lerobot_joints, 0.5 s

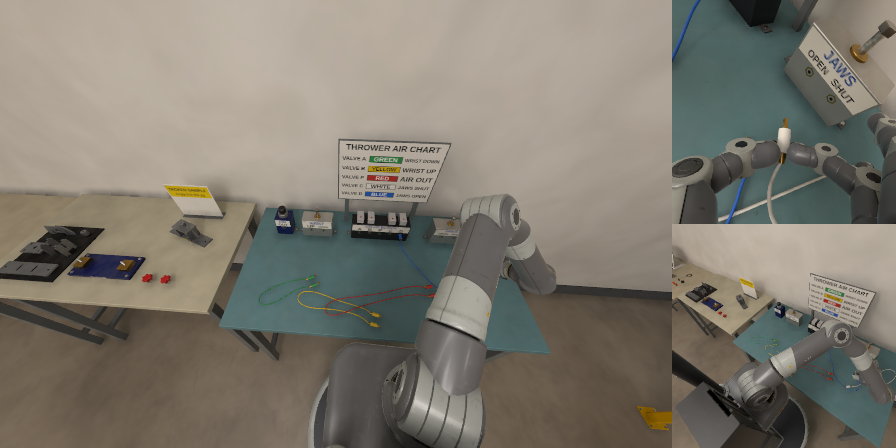R joints 20 71 -42 93 79 91 -108, 605 -348 77, 65 33 -68, 69 -63 36, 5, tips 0 -16 159, 30 96 176, 0 13 161, -30 95 177. Torso joints 869. Base. Head 6 49. Camera 18 164 916, 66 7 -75, 10 -99 0
{"j1.pos": 19.7, "j2.pos": 70.6, "j3.pos": -42.0, "j4.pos": 92.9, "j5.pos": 78.7, "j6.pos": 91.0, "j7.pos": -108.2, "grip.pos": 4, "thumb_x.pos": 0.0, "thumb_y.pos": -15.7, "thumb_z.pos": 159.0, "index_x.pos": 30.3, "index_y.pos": 95.6, "index_z.pos": 175.8, "middle_x.pos": 0.0, "middle_y.pos": 13.0, "middle_z.pos": 161.0, "ring_x.pos": -30.3, "ring_y.pos": 94.7, "ring_z.pos": 176.5, "t1.pos": 869.1, "forward.pos": 0.0, "left.pos": 0.0, "turn_left.pos": 0.0, "pan.pos": 5.9, "tilt.pos": 48.7}

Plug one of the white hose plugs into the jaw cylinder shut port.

{"j1.pos": 9.3, "j2.pos": 69.0, "j3.pos": -42.8, "j4.pos": 104.5, "j5.pos": 106.3, "j6.pos": 77.8, "j7.pos": -100.2, "grip.pos": 0, "thumb_x.pos": 0.0, "thumb_y.pos": 4.3, "thumb_z.pos": 145.2, "index_x.pos": 30.3, "index_y.pos": 95.4, "index_z.pos": 175.8, "middle_x.pos": 0.0, "middle_y.pos": -18.7, "middle_z.pos": 137.1, "ring_x.pos": -30.3, "ring_y.pos": 94.7, "ring_z.pos": 176.6, "t1.pos": 869.5, "forward.pos": -0.1, "left.pos": 0.0, "turn_left.pos": 0.0, "pan.pos": 5.7, "tilt.pos": 48.7}
